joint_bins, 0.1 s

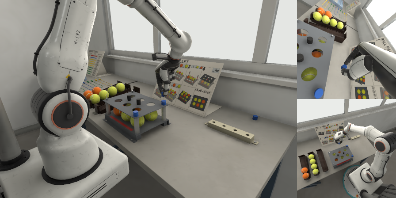R joints 6 17 107 30 58 -111, 606 72 134, 0 -1 -100, 48 88 -1, 6, tips 21 47 176, 22 84 178, 10 64 89, -14 61 80, -31 60 73. Torso joints 474. Base. Camera -85 -450 436, 69 63 -37, 66 -75 -4

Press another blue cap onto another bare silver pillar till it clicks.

120 123 131 129 124 134 0 128 128 128 128 128 128 128 128 128 128 128 128 128 128 128 128 128 128 128
